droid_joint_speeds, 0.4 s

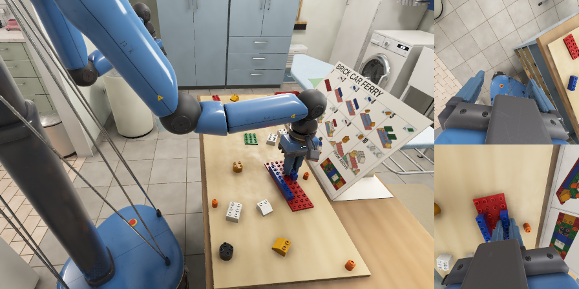R joints 25 21 76 1 -97 -94, 516 -420 41, 1 1 -100, 93 -36 1, 14. L joints 15 -3 129 0 -114 5, 410 306 160, 21 5 -98, 34 -94 2, 94. Torso joints 781. Base. Camera 28 -714 531, 46 65 -61, 83 -56 2

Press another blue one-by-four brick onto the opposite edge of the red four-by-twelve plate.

[0.00, -0.04, 0.13, 0.00, -0.08, 0.00, 1.00, 0.02, -0.02, 0.03, 0.01, 0.00, -0.02, 0.00, 0.000, 0.000, 0.000, 0.000]
